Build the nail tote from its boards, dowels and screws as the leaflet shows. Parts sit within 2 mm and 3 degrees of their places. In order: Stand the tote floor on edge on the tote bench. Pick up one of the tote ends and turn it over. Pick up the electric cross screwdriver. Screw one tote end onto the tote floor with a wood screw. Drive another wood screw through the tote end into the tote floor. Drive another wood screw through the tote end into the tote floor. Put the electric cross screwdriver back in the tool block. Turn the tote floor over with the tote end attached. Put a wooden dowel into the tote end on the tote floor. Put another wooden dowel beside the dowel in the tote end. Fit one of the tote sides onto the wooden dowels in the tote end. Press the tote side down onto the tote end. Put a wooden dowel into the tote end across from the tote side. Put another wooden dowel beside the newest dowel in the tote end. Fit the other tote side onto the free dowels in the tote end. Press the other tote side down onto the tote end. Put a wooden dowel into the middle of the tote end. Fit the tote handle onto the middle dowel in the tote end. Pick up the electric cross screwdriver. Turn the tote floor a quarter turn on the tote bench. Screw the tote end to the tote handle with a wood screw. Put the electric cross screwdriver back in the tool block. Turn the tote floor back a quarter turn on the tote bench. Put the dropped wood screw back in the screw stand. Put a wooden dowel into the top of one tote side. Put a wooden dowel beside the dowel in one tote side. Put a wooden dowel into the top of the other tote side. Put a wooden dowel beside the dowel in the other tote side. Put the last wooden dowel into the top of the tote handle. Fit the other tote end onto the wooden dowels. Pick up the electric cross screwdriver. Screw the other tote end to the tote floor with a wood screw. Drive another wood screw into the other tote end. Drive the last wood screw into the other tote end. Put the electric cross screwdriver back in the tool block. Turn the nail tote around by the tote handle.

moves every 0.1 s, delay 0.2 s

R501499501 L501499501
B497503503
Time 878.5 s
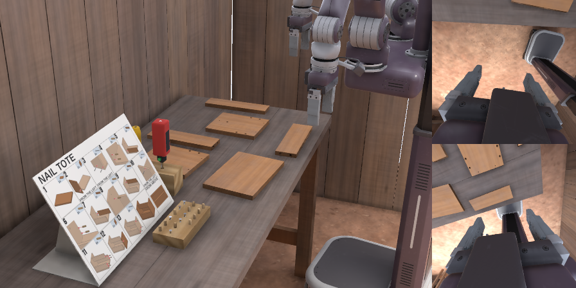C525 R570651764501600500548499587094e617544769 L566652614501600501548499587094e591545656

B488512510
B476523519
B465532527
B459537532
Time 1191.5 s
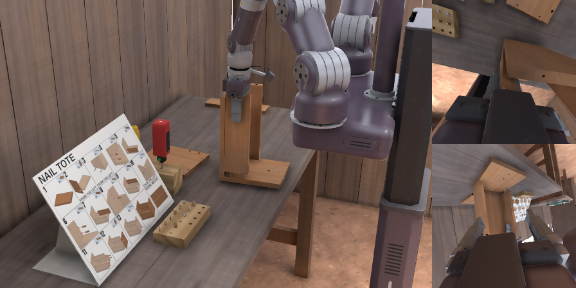C525 R567683692424551460546499411094e614585720 L513675662498600498528502596020e530560627

L500501498
L500502499
L501502499
hold
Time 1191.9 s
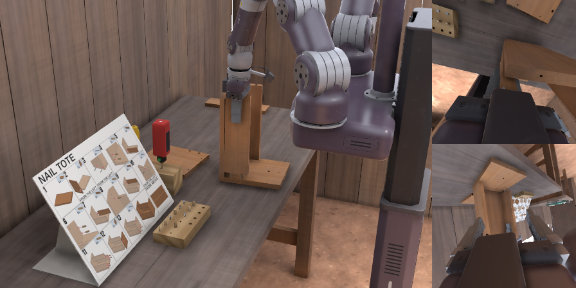C525 R567683692424551460546499411094e614585720 L512676662498600498528502596020e530561627

L501499499
hold
hold
L500497499500500500500
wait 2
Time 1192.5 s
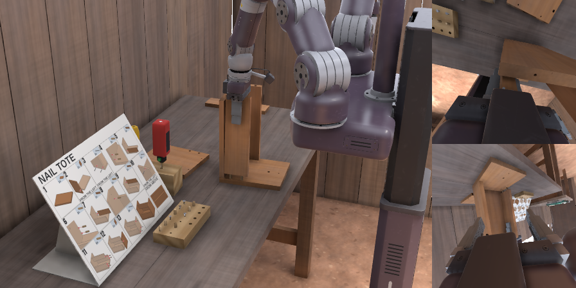C525 R567683692424551460546499411094e614585720 L513676662498600498528503596020e530561627

L501497498
L501497499500500500500
hold
hold
L501497498
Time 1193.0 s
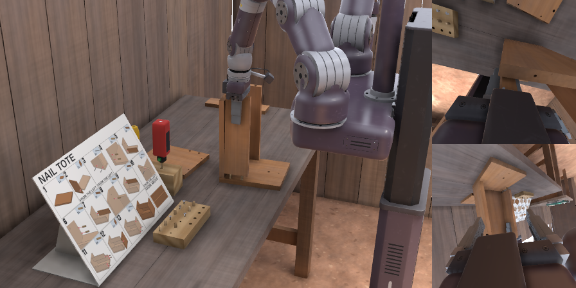C525 R567683692424551460546499411094e614585720 L512676662498600497528503596020e530561627

hold
R499498498501499500500 L501497499501500500500
R497497497501497500500 L501498499502500501500
R495495495502494501494 L501499500503500501510
R492494493502491501500 L501495500
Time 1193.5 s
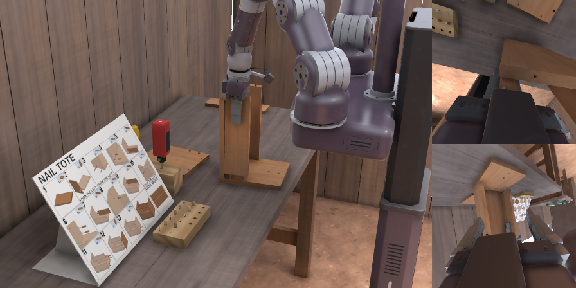C525 R567683692425552460547499412094e613584720 L512676662498600498528503596020e530561627

R490492491503488501494 L501485499502500500510
R488490490504486501500 L501469499
R487489489505485501493 L501457498
R486488489506483502500 L502452497
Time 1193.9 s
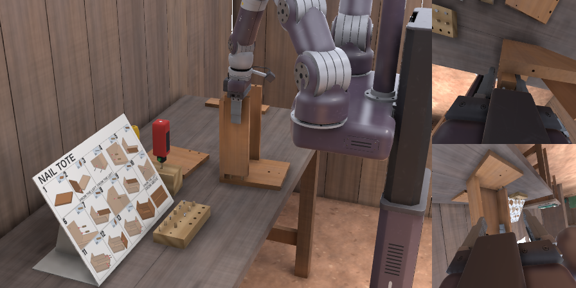C525 R564681690430553451559503419082e604580721 L513672663497600501528500596040e532556624

R486487490507482503493 L502459496499499499500
R487487491508482503500 L502474495499496498500
R487488493508483503493 L503487492498490495497
R487488494508483503500 L504496488497484492500
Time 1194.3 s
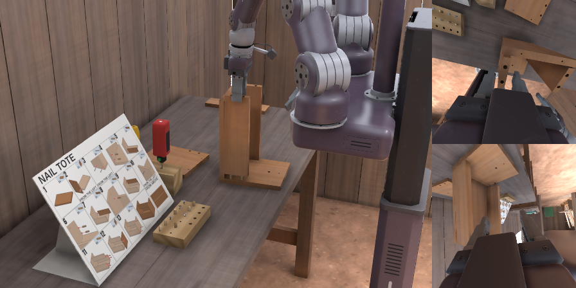C525 R558676685443556440577512437068e590573719 L513655662498600501527500596040e535547616

R487488494508483504492 L504500485497478490497
R487488495509484504500 L505501482497475489500
R487488495509484504493 L506499482496474488496
R487488496509484505500 L507498484496474488500
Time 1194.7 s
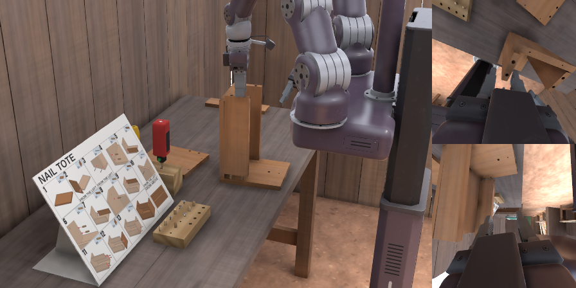C525 R552671683456561434589522460053e579566714 L515653657509600498501502600034e532546614

R486488497509484506493 L507498486497473487497
R486488498509484506500 L507498487497473487500
R485488497509484506493 L506497489496473488497
R485488497509485506500 L506497490496474488500
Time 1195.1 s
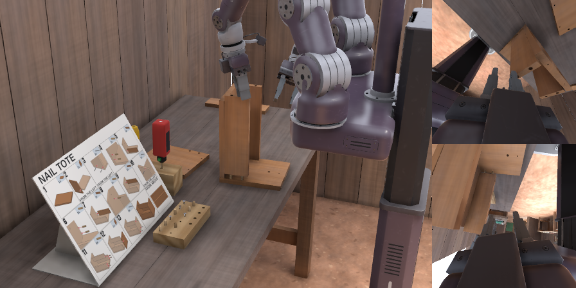C525 R546667682467567434594532486039e570559707 L518653651528596501464510593027e527546611

R485488497509485507493 L507497491496474488496
R484488497509485507500 L508497493497474488500
R483488496508485507492 L507496495497474488497
R482489496508485508500 L506496496497474488500
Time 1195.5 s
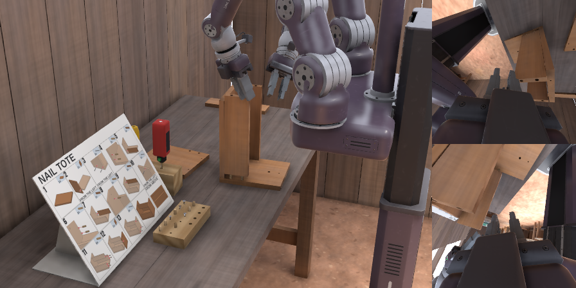C525 R540662681475573437590541512025e565553699 L520652648542590509434523571020e524546607

R482489495508484508493 L505495498496474488496
R482489495508484508500 L505495499496474488500
R482489494507485508497 L505496500497474488496
R481489492507485508500 L505496501497474488500
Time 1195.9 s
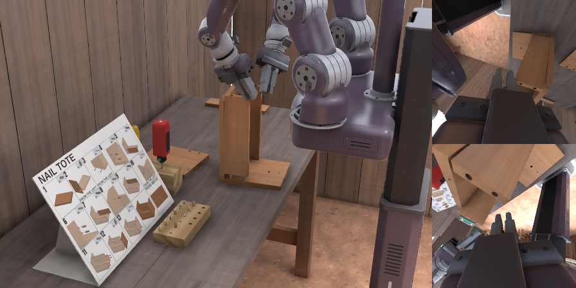C525 R532658680481578441580547537010e561549691 L523650647551583523418539541013e521546604

R481489491507484508495 L504496503497473488500
R481490490506484508500 L502496505496473488500
R480491488506484508500 L502496506496473488492
R480492487505484508500 L501496507497474488500
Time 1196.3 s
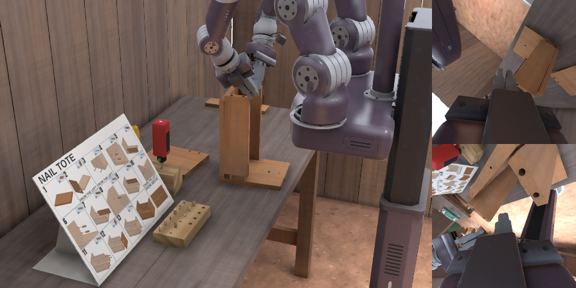C525 R524654677485582445563551559000e559546685 L524649649552575539417555505008e520545601

R481493485505483508500 L500497508497474488500
R482494484504483508500 L499499510497474489500
R483495483504484507500 L498500512497474489500
R484497483503484507500 L496501512497474488500
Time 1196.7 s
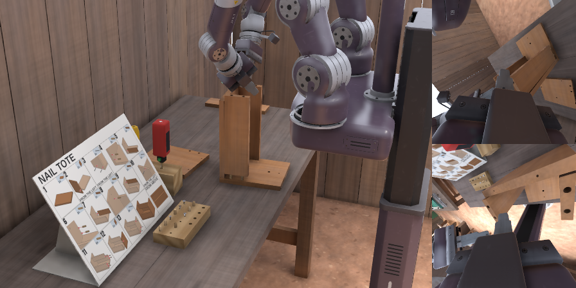C525 R516651671489585448541551575000e555545679 L524648652547569555432568472000e520545600

R486498484502486506500 L494501513497474488500
R488499485502488505500 L493503513497476489500
R492499488502490504500 L493503512497480491500
R494500491501492503500 L495503508498485494500
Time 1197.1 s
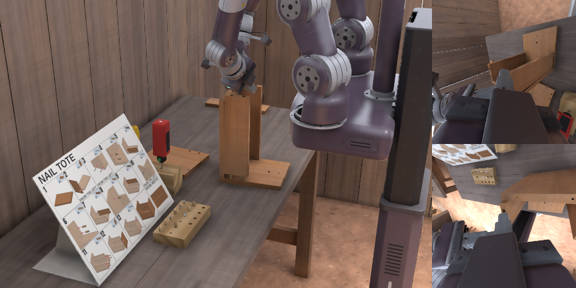C525 R509650664493586449519551584000e552546675 L522649658535565567460575448000e520547602

R497500494 L498501504499491497500
R499500496500498500500
L500499500
hold
